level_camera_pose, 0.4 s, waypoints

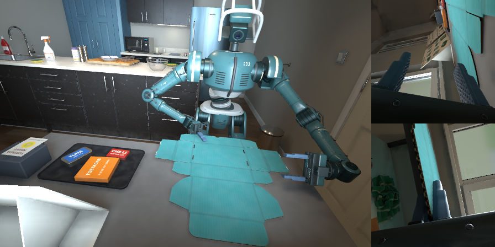R 119 469 728, 36 0 -93, 0 -100 0, 3. L 388 399 479, -100 -2 6, -4 90 -44, 65. Base. Camera 477, 2 46 89, 100 -5 0
R530617432536500407500400500003 L597600370400498506496590456065 B500500500

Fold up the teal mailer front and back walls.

R530619432536500407500400500000 L597600370400499506497590456065
